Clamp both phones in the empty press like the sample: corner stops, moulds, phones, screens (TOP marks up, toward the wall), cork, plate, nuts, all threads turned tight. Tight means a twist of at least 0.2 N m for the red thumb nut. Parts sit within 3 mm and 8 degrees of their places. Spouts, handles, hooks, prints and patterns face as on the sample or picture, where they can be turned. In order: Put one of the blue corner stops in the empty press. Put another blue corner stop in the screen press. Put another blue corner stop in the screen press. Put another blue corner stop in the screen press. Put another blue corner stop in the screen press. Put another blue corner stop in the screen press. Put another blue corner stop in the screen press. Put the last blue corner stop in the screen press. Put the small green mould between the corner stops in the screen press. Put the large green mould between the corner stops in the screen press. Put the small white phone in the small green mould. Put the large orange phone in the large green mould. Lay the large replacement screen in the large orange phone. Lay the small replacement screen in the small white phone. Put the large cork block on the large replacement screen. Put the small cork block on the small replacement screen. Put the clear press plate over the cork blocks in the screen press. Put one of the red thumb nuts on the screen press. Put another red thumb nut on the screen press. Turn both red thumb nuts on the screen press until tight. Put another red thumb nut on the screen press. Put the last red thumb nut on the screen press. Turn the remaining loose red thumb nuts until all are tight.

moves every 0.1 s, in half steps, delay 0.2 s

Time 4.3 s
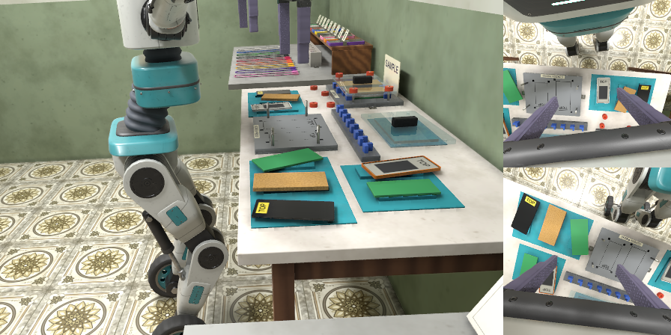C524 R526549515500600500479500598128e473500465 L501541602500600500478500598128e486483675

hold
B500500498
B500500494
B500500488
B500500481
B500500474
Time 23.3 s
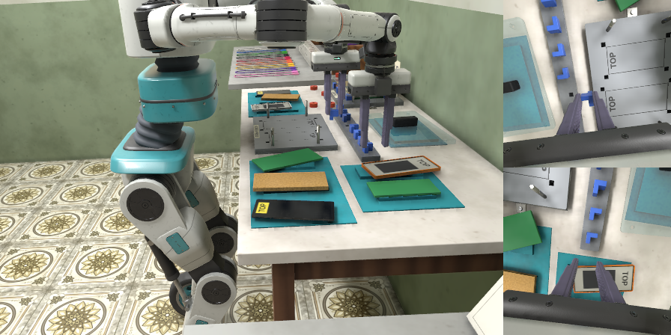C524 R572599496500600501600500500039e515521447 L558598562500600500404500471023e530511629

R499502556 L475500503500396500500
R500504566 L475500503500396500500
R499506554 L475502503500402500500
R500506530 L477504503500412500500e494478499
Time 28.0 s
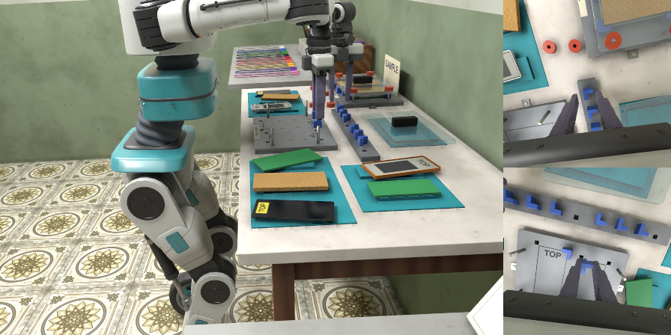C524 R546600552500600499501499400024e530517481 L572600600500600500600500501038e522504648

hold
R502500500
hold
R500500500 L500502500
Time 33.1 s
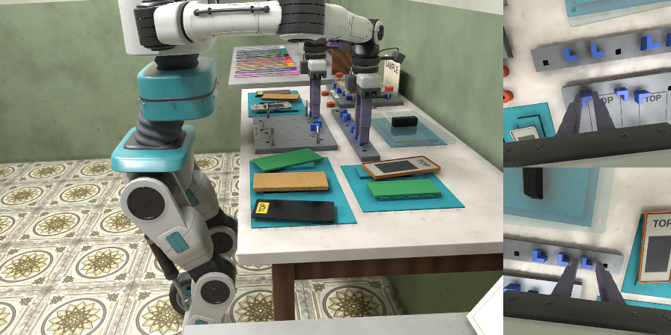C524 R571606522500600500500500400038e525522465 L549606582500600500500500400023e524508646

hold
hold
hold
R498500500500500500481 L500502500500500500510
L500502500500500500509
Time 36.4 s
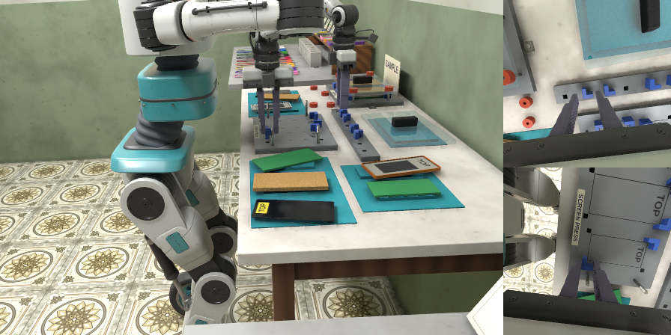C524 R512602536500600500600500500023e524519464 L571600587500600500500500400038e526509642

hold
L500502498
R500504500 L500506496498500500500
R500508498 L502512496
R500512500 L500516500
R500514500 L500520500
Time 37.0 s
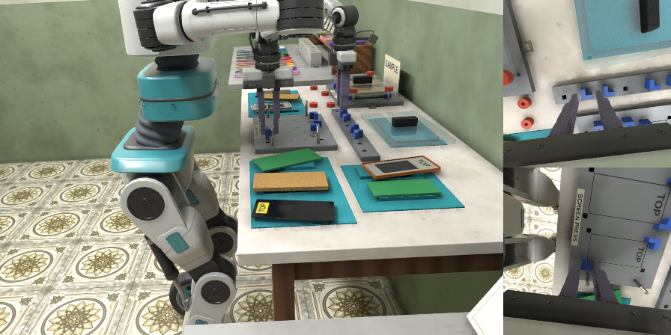C524 R512603536500600500600500500023e524519463 L571602586501600499500499400038e526510642

R500516500 L500520500
R500514500 L500518500
R500518500 L500514500
L502508500
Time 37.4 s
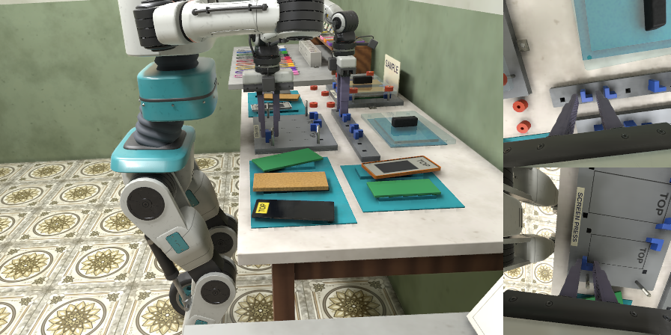C524 R512604536500600500600500500023e525520464 L571606586501600499500499400038e527512642

R500520500502500500500
hold
hold
R500514500
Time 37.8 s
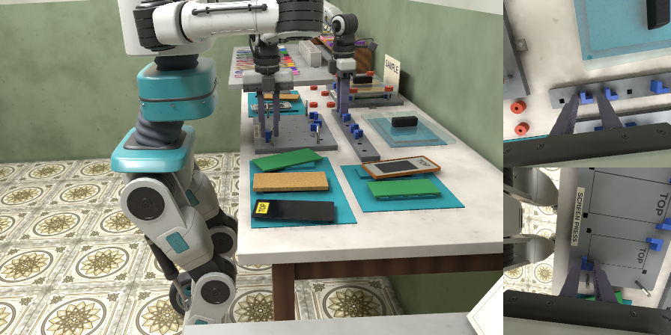C524 R512604536500600501600500500023e524520463 L571607586501600500500500400038e527513642

R500508500
L500500500
hold
hold
R500508498
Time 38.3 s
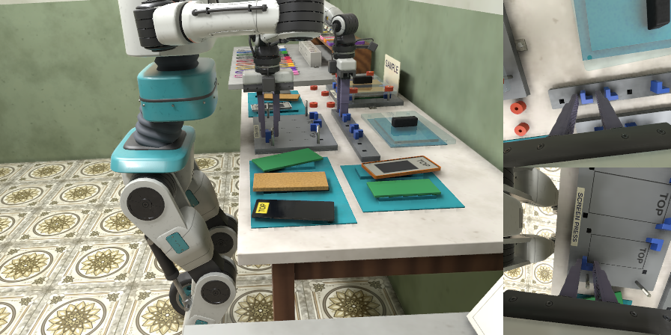C524 R512604536500600501600500500023e524520463 L571607586501600499500499400038e527513642

hold
R502508498
R502508500
hold
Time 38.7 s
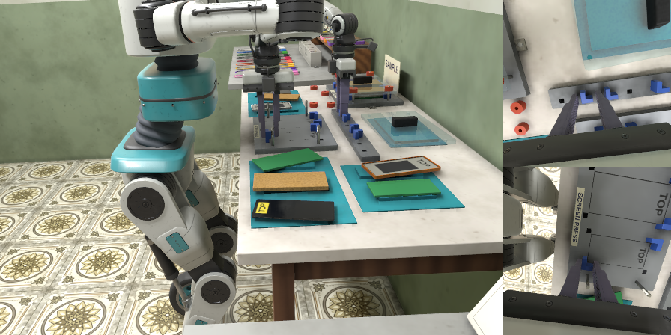C524 R512604536500600501600500500023e524520463 L571607586501600499500499400038e527513642

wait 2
R500510500
R500514500
R500516500
R500518500
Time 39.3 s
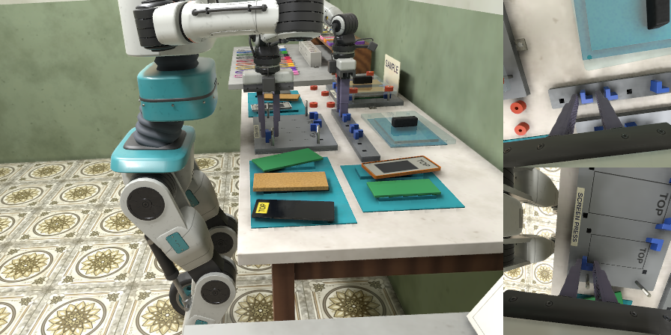C524 R512604536500600501600500500023e524520463 L571607586501600500500500400038e527513642

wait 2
R500514500
R500508500
hold
R498508502
R498508500
R498508498
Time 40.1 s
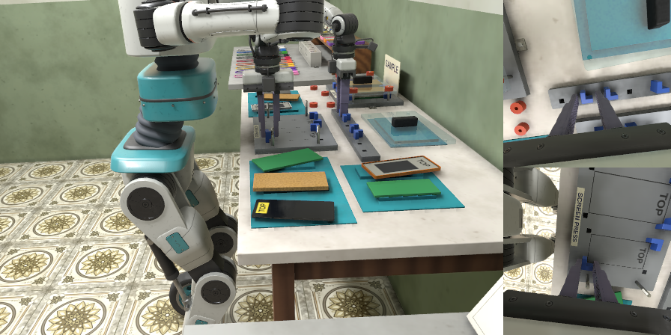C524 R512604536501600501600499500023e524520463 L571607586501600500500500400038e527513642

R500508496
R502508496
R504508500
R504508502
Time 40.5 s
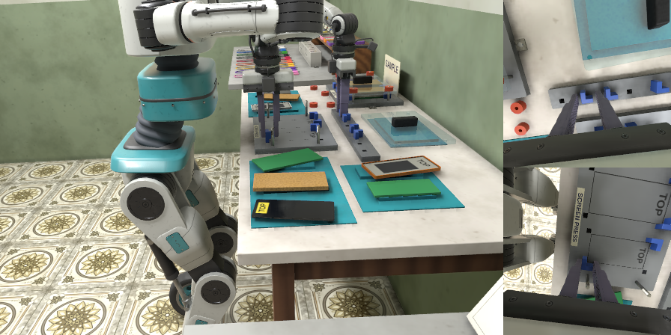C524 R512604536500600502600500500023e524521463 L571607586501600499500499400038e527513642

R502508500
R500508500
R500510500
R500514500
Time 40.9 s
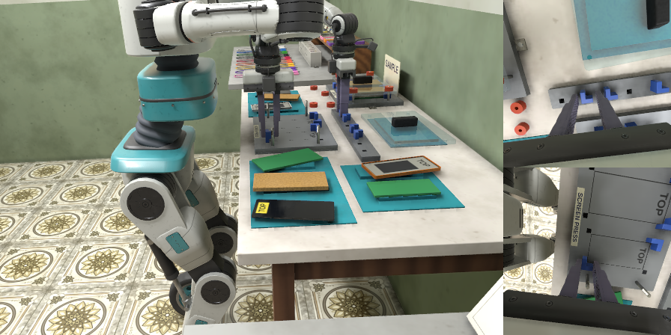C524 R512604536500600501600500500023e524521463 L571607586501600500500500400038e527513642

R500516500
R500518500
hold
hold
L502502500500500502481
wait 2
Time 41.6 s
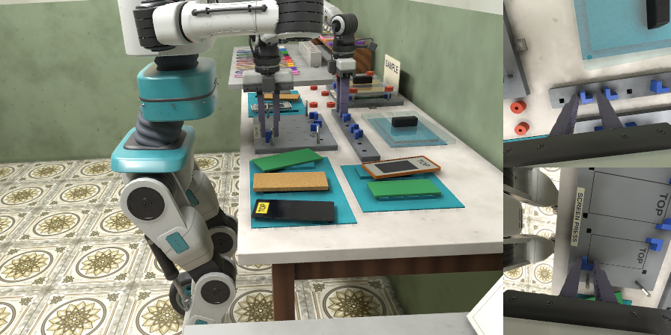C524 R512604536500600501600500500023e524521463 L571607586500600499500499400038e527513641

hold
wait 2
R500516498 L502500500500500500494
R500508498
R502506498
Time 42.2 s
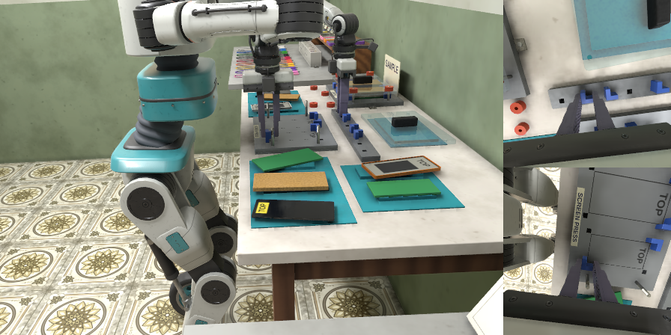C524 R512604536500600501600500500023e524521463 L571607586500600499500499400023e527513641

R500504498 L500500500
hold
R500504496
hold
R503504494
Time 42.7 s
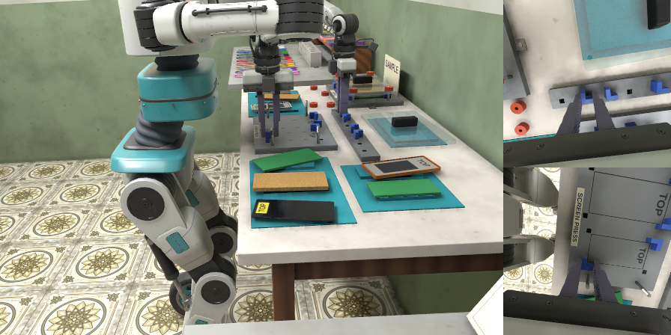C524 R512604536500600502600500500023e524521463 L571607586500600499500499400023e527513642

R504504497
R504504498
hold
R500504500
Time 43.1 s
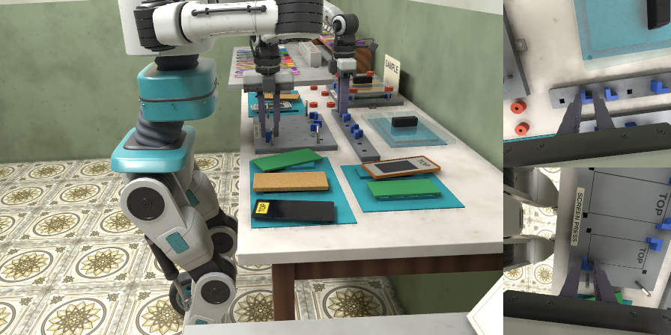C524 R512604536500600501600500500023e524521463 L571607586500600499500499400023e527513642

R500506498
R500508498
R500512500
R500516500
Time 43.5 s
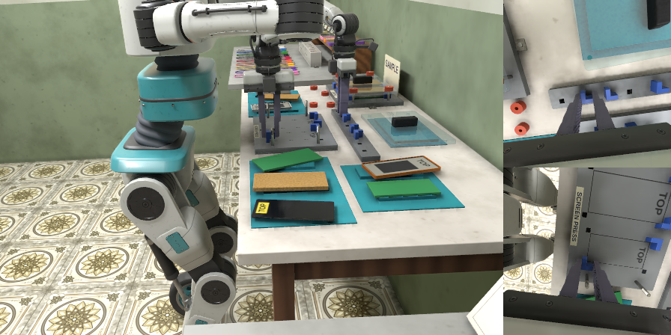C524 R512604536500600501600500500023e524521463 L571607586500600499500499400023e527513641

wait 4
R500504500
R500492500
R500478500500500500500
R498474498
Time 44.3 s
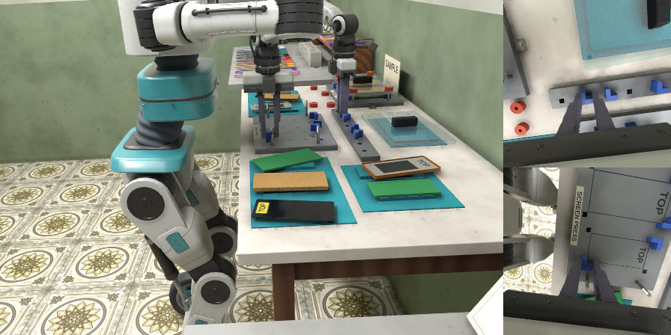C524 R512604536500600501600500500023e524521463 L571607586500600499500499400023e527513641

R498488498498500500500
R500502498
R500506500
hold
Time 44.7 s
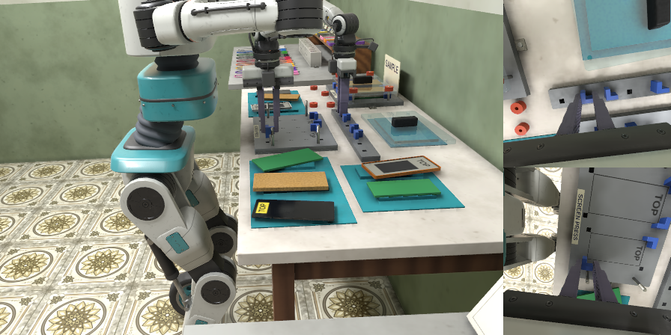C524 R512601536500600500600500500023e524519463 L571607586500600499500499400023e527513642

hold
hold
R500504500
R500506502502500500500
R500510502
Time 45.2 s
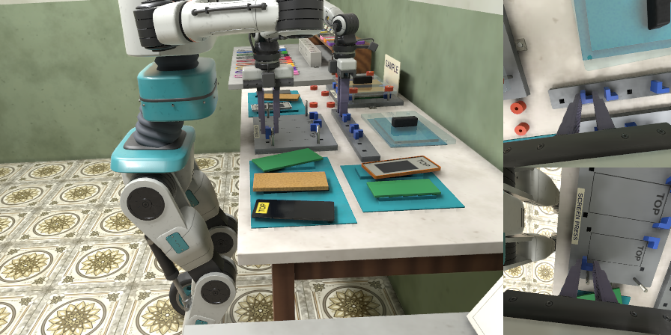C524 R512602536500600500600500500023e524519463 L571607586500600499500499400023e527513642

R500514500
R502516500
R500516500
R500512500e501500506
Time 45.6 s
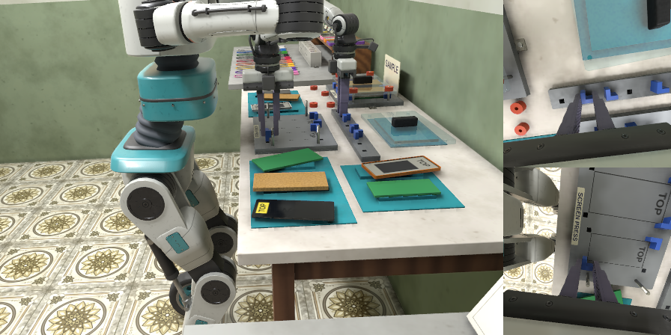C524 R512604536500600501600500500023e524521463 L571607586500600499500499400023e527513641

R500508500
hold
hold
hold
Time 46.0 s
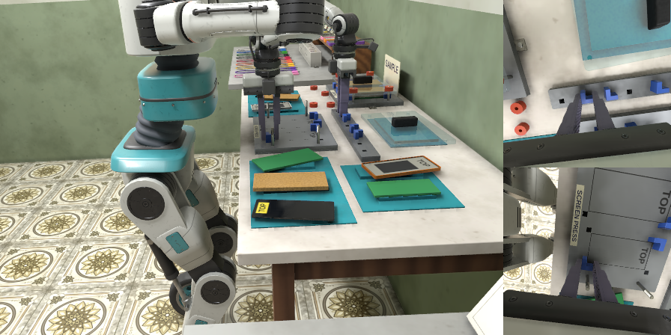C524 R512606536500600501600500500023e524521463 L571607586500600499500499400023e527513641

R500500500500500500510
R500500500500500500509
hold
hold
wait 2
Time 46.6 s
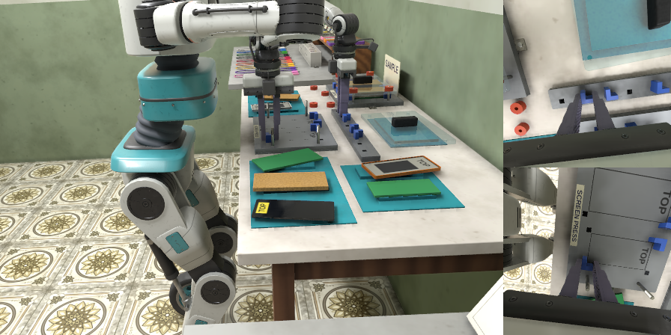C524 R512606536500600501600500500032e524521463 L571607586500600499500499400023e527513641

R500494500 L500492500
R500482500 L500480500
R502460500500502500500 L496460500
R506436499500504500500 L492436501
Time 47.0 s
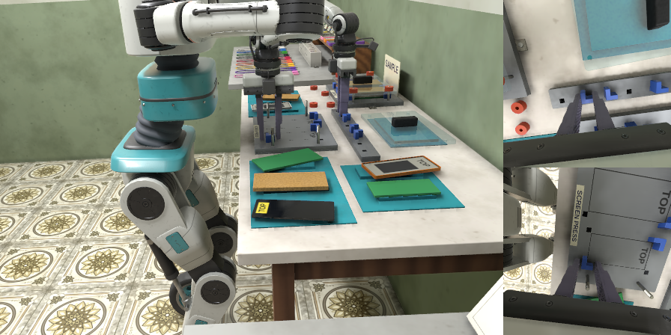C524 R512603536500600501600500500032e524520463 L571604586500600499500499400023e527512642

R523428495500516500506 L477420503
R546436489498536500500 L453420504e472446529
R568456488498552500500 L431438506
R584480488500564500500 L414462508
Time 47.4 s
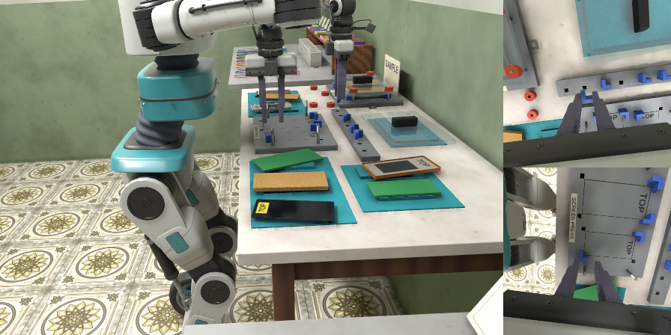C524 R519589534501600501598500481035e522513460 L564587587501600499500499400023e523503646

R592494489500570500500 L407484505
R596500489500572500500e501494506 L405496503
R595502495500572500500 L403500498
R595502501498572500500 L404502494
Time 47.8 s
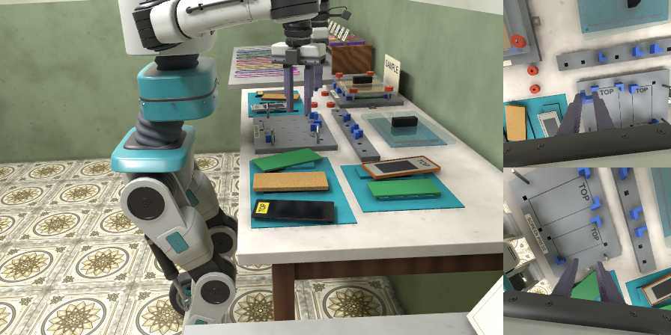C524 R539588532500600501575501434038e521512459 L544584588501600499500499400023e516497655

R594512505498572500500 L405502489e487480505
R595530511500572498500 L405502485
R589544513500568498500 L405504483502500502500
R579552514498560498500 L410508479
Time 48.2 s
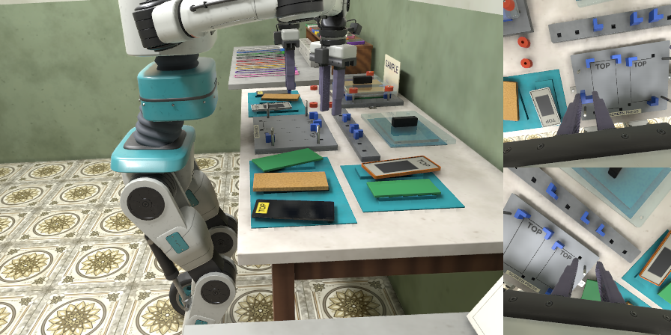C524 R560592533499600500529501404038e525513466 L523584585501600500500500400023e513493657

R561546513498544498500 L426522481
R535530508500526498500 L445542485
R516516504500512498500 L467558492
L486566496e527528475
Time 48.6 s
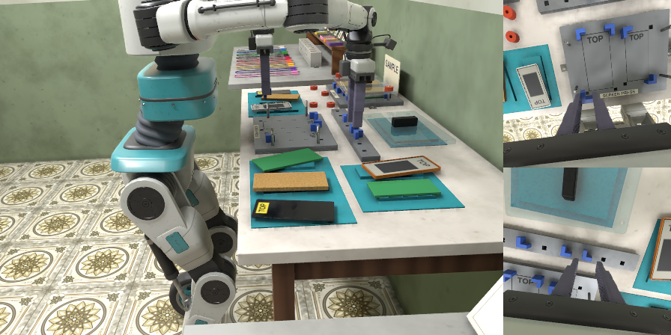C524 R571600535499600500500500400038e528519475 L508591582500600500500500400023e516492651

L498560500e521526480
L502540500
L500522500
L500508500
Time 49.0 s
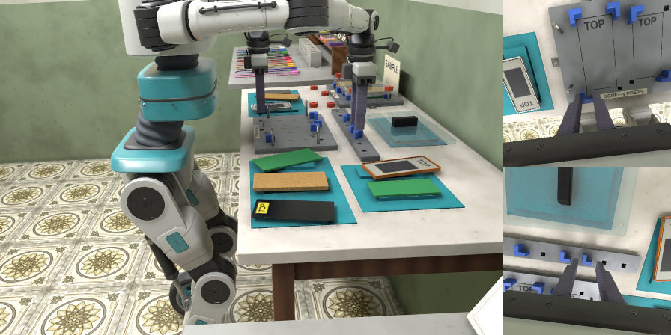C524 R571600535499600500500500400038e528520475 L507602582500600500500500400023e521498647

hold
hold
R502504500500500498500 L502502498
R504508498 L502506498
R502516498 L500510498
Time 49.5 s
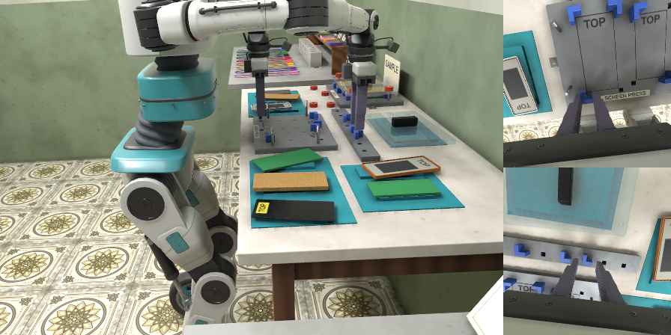C524 R571600535500600500500500400038e528520475 L507602582500600500500500400023e521499646

R500520500 L500512500
R500522500 L500514500
R500520500 L500514500
R500516500 L500510500
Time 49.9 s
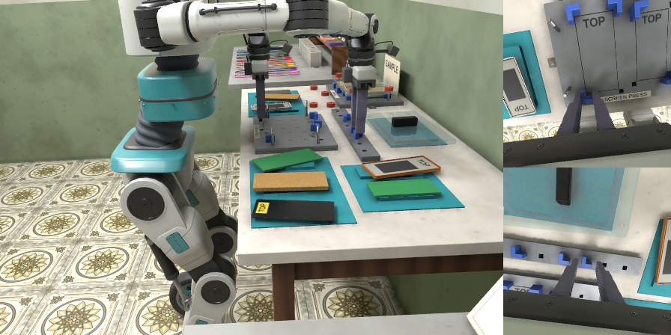C524 R571604535500600500500500400038e529522475 L507605582500600500500500400023e522500645

R500512500 L500506500
hold
hold
hold
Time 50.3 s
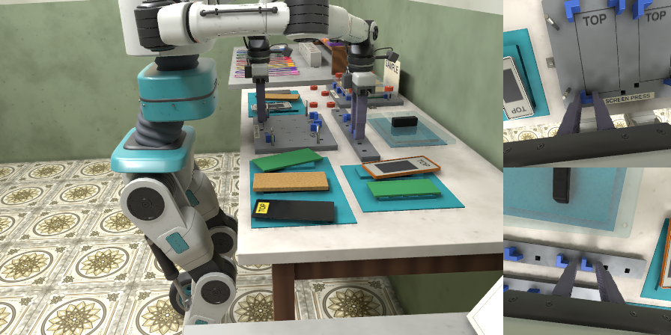C524 R571607535500600500500500400038e529523475 L507606582500600500500500400023e523501645

R500500500500500500481 L500502500500500500510
L500502500500500500509
hold
hold
hold
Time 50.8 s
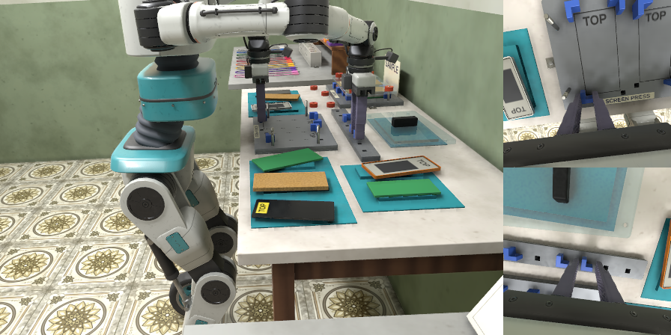C524 R571607535500600500500500400024e529523475 L507607582500600500500500400033e523501645

hold
R500494500500500500494 L500492500
R500482500 L500482500
R498462500 L500464500
